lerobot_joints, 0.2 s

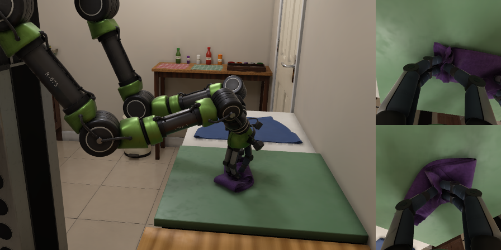R joints -25 26 81 20 -72 150, 604 68 157, -1 0 -100, -57 -82 0, 4, tips 0 -10 143, 12 11 145, -12 11 146. L joints 6 16 94 40 -95 115, 579 200 146, 1 -2 -100, 37 -93 2, 2, tips 0 17 144, 12 -2 146, -12 -1 146. Torso joints 589. Base. Camera 705 -937 647, -24 92 -32, 97 26 2
{"right_j1.pos": -25.5, "right_j2.pos": 25.8, "right_j3.pos": 81.2, "right_j4.pos": 19.6, "right_j5.pos": -72.2, "right_j6.pos": 150.4, "right_grip.pos": 3, "right_thumb_x.pos": 0.0, "right_thumb_y.pos": -9.8, "right_thumb_z.pos": 143.1, "right_index_x.pos": 11.5, "right_index_y.pos": 11.2, "right_index_z.pos": 144.9, "right_middle_x.pos": -11.5, "right_middle_y.pos": 11.2, "right_middle_z.pos": 145.6, "left_j1.pos": 6.0, "left_j2.pos": 15.6, "left_j3.pos": 94.2, "left_j4.pos": 39.7, "left_j5.pos": -95.0, "left_j6.pos": 114.6, "left_grip.pos": 1, "left_thumb_x.pos": 0.0, "left_thumb_y.pos": 17.1, "left_thumb_z.pos": 143.5, "left_index_x.pos": 11.5, "left_index_y.pos": -1.8, "left_index_z.pos": 146.2, "left_middle_x.pos": -11.5, "left_middle_y.pos": -1.4, "left_middle_z.pos": 146.3, "t1.pos": 589.1, "forward.pos": 0.0, "left.pos": 0.0, "turn_left.pos": 0.0}

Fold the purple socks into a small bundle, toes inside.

{"right_j1.pos": -25.8, "right_j2.pos": 27.2, "right_j3.pos": 81.9, "right_j4.pos": 19.2, "right_j5.pos": -73.9, "right_j6.pos": 151.5, "right_grip.pos": 28, "right_thumb_x.pos": 0.0, "right_thumb_y.pos": -28.8, "right_thumb_z.pos": 146.1, "right_index_x.pos": 11.5, "right_index_y.pos": 27.2, "right_index_z.pos": 146.9, "right_middle_x.pos": -11.5, "right_middle_y.pos": 26.2, "right_middle_z.pos": 146.7, "left_j1.pos": 5.9, "left_j2.pos": 15.5, "left_j3.pos": 93.7, "left_j4.pos": 39.6, "left_j5.pos": -94.8, "left_j6.pos": 114.5, "left_grip.pos": 0, "left_thumb_x.pos": 0.0, "left_thumb_y.pos": -11.1, "left_thumb_z.pos": 127.9, "left_index_x.pos": 11.5, "left_index_y.pos": 23.1, "left_index_z.pos": 130.6, "left_middle_x.pos": -11.5, "left_middle_y.pos": 23.7, "left_middle_z.pos": 130.7, "t1.pos": 588.8, "forward.pos": 0.0, "left.pos": 0.0, "turn_left.pos": 0.0}
